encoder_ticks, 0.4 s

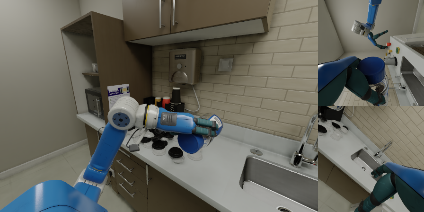R joints 91 64 -51 136 -98 101 -91, 427 -86 263, 0 0 -100, 100 0 0, 96, tips 15 -12 123, 21 106 124, 4 106 125. L joints 26 53 27 138 90 -71 -41, 455 211 353, 84 -22 -50, 0 92 -39, 71, tips 15 -1 125, 21 -87 126, 5 -87 125. Torso joints 607. Base. Head 42 17. Camera 123 69 542, 70 64 -30, 68 -74 0
3084,2779,1473,3592,935,3195,1013,96,15,-12,123,21,106,124,4,106,125,2342,2649,2360,3617,3074,1235,1577,71,15,-1,125,21,-87,126,5,-87,125,607,0,0,2048,2531,2245

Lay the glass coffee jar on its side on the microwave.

3081,2785,1476,3595,936,3192,1011,96,15,-12,123,21,106,124,4,106,125,2346,2651,2356,3620,3070,1237,1581,55,15,-46,120,20,-55,121,4,-71,122,607,-10,47,2049,2531,2245
